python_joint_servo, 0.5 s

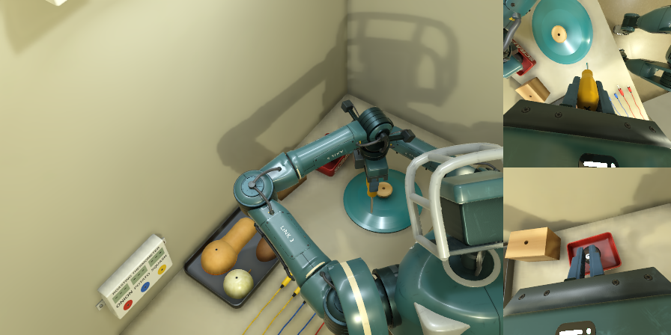R joints 59 -1 -51 55 -141 52 4, 677 62 95, 57 43 -70, 60 -80 0, 10. L joints 98 24 -84 103 -81 97 162, 407 46 241, 0 0 -100, -99 15 0, 27. Torso joints 450. Base. Camera -491 410 1552, 62 -6 -78, -23 -97 -11
right.servo_j([1.024, -0.009, -0.891, 0.953, -2.460, 0.916, 0.076])
right.gripper.move(0.010)
left.servo_j([1.707, 0.412, -1.459, 1.803, -1.412, 1.701, 2.823])
left.gripper.move(0.027)
torso.move(0.450)
base.move(0.000, 0.000, 0.000)

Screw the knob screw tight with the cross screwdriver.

right.servo_j([0.820, 0.343, -0.843, 1.614, -2.345, 1.131, 0.068])
right.gripper.move(0.007)
left.gripper.move(0.000)
